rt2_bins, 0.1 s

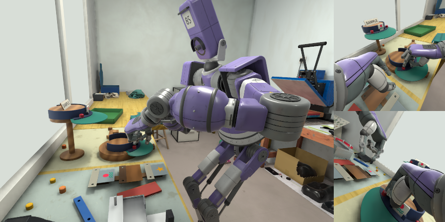R 482 50 63, 48 27 -84, 78 31 54, 0, tips 21 44 80, 17 48 124, 6 43 74, -10 40 66. L 471 163 117, -23 -35 -91, -84 54 0, 12, tips 15 -27 124, 15 -67 126, 6 -43 74, -10 -40 66. Base. Camera 572 756 379, -30 -92 -24, -95 30 4

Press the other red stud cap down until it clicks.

0 128 128 125 128 128 128 255 128 128 128 128 128 128 128 128 128 128 128 128 128 128 128 128 128 128 220 128 128 128 128 128 128 128 128 128 128 128 128 128 128 128
